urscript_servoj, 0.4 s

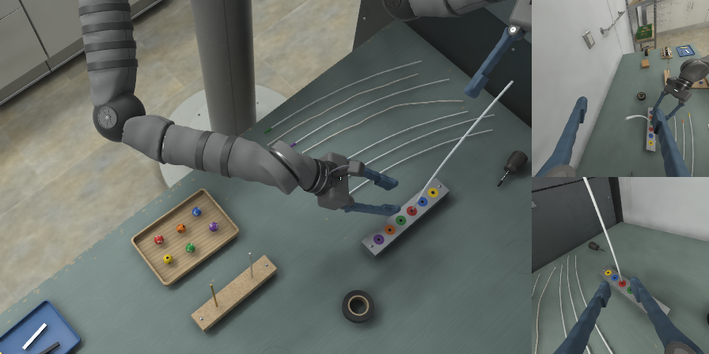R joints 52 23 -58 81 -118 49 -38, 673 41 99, 39 75 -53, 88 -47 -1, 39. L joints 66 -3 24 81 151 148 -135, 716 190 395, 51 -68 -52, -85 -32 -41, 124. Camera 1053 -427 1332, -39 20 -90, 47 88 -1
servoj([0.8990, 0.4079, -1.0076, 1.4069, -2.0544, 0.8562, -0.6697]) # right
rq_move(175) # right
servoj([1.1482, -0.0579, 0.4217, 1.4168, 2.6345, 2.5877, -2.3604]) # left
rq_move(0) # left

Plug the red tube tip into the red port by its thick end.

servoj([1.1506, -0.0642, 0.4249, 1.4252, 2.6348, 2.5816, -2.3584]) # left
